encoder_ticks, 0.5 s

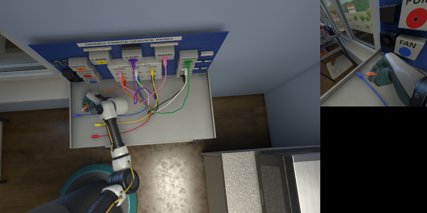R joints 13 36 79 82 -64 -6, 488 -318 45, -6 68 -73, 100 9 0, 2, tips 15 33 125, 16 56 126, 6 44 64, -10 42 57, -22 42 52. Torso joints 440. Base. Camera 142 -557 1270, 16 -7 -98, -41 -91 0
2192,2456,2952,2976,1323,1980,2,15,33,125,16,56,126,6,44,64,-10,42,57,-22,42,52,440,0,0,2048

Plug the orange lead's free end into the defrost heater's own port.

2289,2399,2789,2963,1240,1824,0,16,44,122,17,46,123,6,44,64,-10,43,57,-22,42,52,440,0,0,2048
